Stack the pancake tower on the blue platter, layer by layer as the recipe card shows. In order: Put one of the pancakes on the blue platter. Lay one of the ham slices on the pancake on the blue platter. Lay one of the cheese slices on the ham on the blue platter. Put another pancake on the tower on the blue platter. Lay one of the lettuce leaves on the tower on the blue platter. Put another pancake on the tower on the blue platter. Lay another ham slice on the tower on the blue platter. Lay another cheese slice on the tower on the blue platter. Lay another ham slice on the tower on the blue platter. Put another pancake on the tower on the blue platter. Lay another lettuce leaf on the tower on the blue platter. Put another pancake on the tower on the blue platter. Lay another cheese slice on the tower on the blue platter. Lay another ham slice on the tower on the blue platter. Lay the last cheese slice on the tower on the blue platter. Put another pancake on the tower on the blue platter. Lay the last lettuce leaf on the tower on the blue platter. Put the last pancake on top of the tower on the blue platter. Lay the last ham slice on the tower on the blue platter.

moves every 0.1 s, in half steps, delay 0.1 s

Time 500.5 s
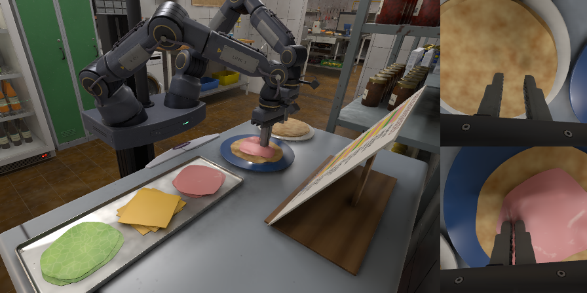C528 R539596433500600500428500431003e465509431 L561589469500600500443500418023e517488520

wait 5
R497504500500500500517
hold
L497498500
hold
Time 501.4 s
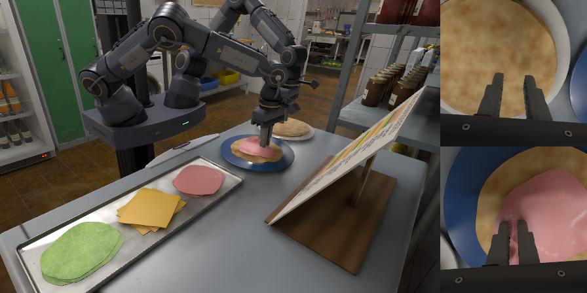C528 R539596433500600500428500431020e466510431 L561589469500600500443500418023e517488519

R494504499
hold
R494494499
R494476499
R485462489500498500500 L497498500
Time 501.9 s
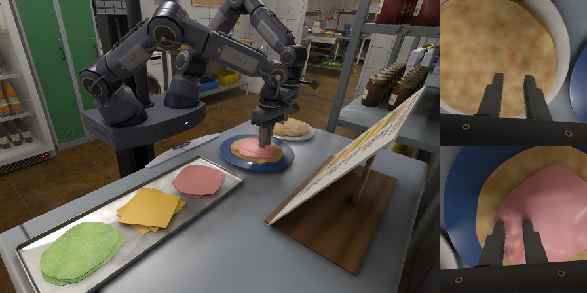C528 R539596433500600500428500431020e465508431 L561589469500600500443500418023e517488519

R468456471500496500500
R447464449500492500507
R432484435500486500500
R421494426500482500500
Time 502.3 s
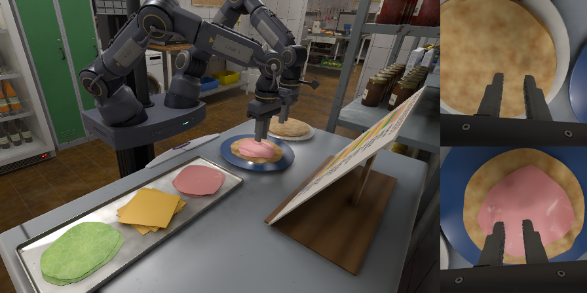C528 R533588427500600500430500429020e459503427 L561589469500600500443500418023e517488519

R420498424500480500500
R421498426500480500500
R422500428500480500500
R420498424500480500500
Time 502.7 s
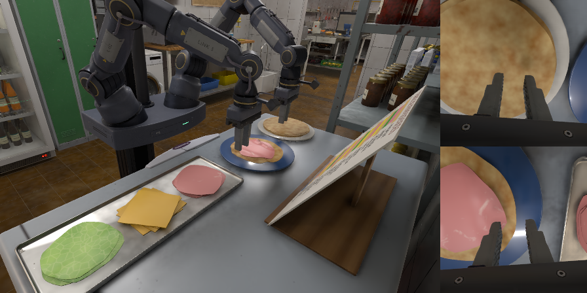C528 R514588409500600500443500418027e441495416 L561589469500600500443500418023e517488519

R422498428500482500500
R421498426500482500500e440496467
R422500428498482501500e442500470
R423500425498480501500e446498475
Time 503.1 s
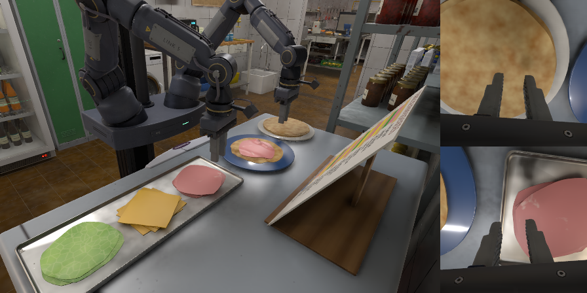C528 R496588393501600500455501411027e426493409 L561589469500600500443500418023e517488520

R424498426500480500500
R420498424500482500500
R422498428500482500500
R428502433500480500500
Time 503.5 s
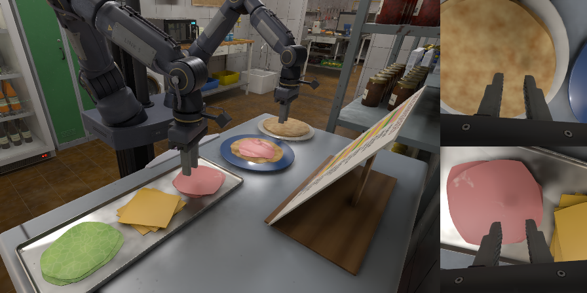C528 R479588376501600500469500405027e414492405 L561589469500600500443500418023e517488519

R440510442498480501500
R453516455498482501500
R465518468500482500500
R477514482500484500500
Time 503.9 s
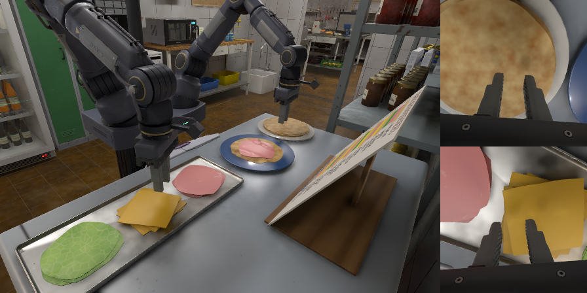C528 R467591364500600500483500401027e409495402 L560589469500600500443500418023e517488519

R491504494
hold
R500498503
hold
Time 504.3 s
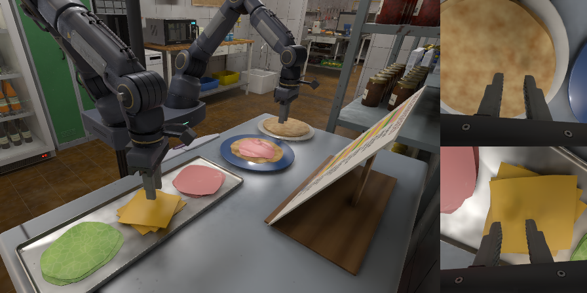C528 R465592362500600500488500401027e408495402 L560589469500600500443500418023e517488519

R498508501 L496504498
R498522501500502500500 L491512491
R498530501500504500500 L489520488
R498524501 L491522491
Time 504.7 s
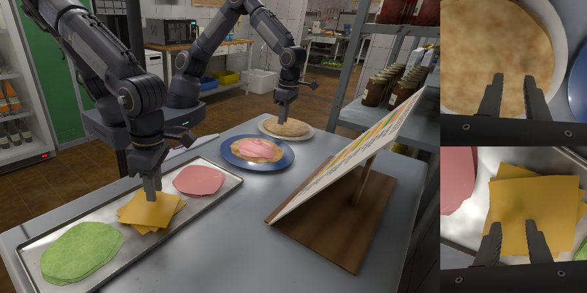C528 R465595362500600500487500401027e409497400 L559591467500600500443500418023e518489518

R498514501 L495522496
L497518500
L498510501
hold
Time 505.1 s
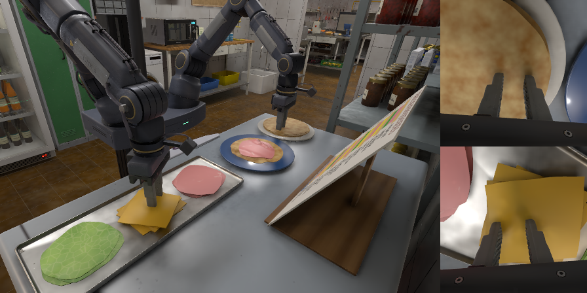C528 R465597362500600500486500401027e410497400 L559595466500600500443500418023e519490516

R500506503500500500497 L498504501500500500497
hold
hold
R500506503501500502497 L498502501500500500496
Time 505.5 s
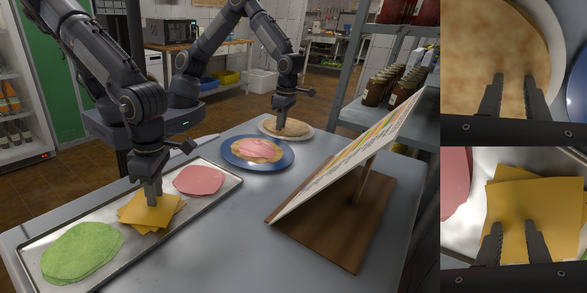C528 R465597362500600500486500401025e410497400 L559595466500600500443500418021e519490516

hold
R498506504500500500497 L500504503500500500497
hold
R497506502500500500497 L500502503500500500497
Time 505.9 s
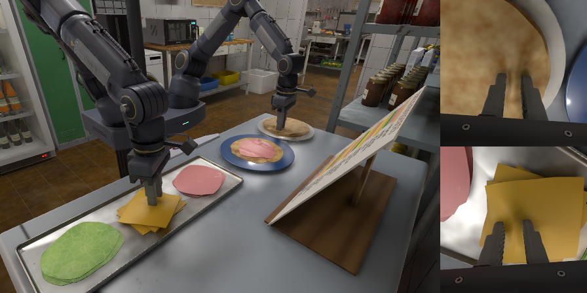C528 R465597362500600500486500401021e410497400 L559595466501600500443500418017e519490516

hold
R498506501500500500497 L498504501500500500497
hold
R498506504500500500497 L498502501501500502497
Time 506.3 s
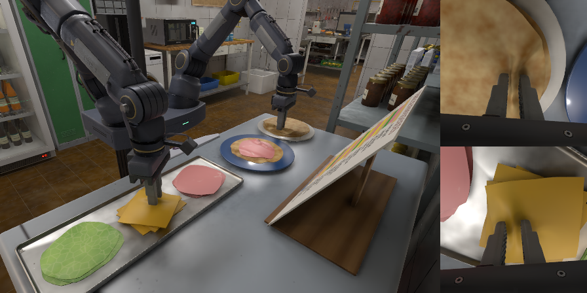C528 R465597362500600500486500401016e410497400 L559595466501600500443500418012e519490516

hold
R498506501503500500497 L500504503500500500497
hold
R497506502500500500497
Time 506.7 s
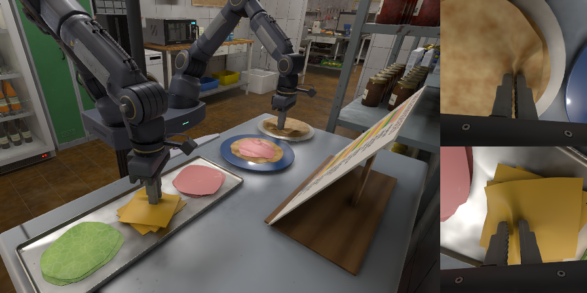C528 R465597362500600500486501401012e410497400 L559595466500600500443500418003e519490516

hold
R498506504500500500497
hold
hold
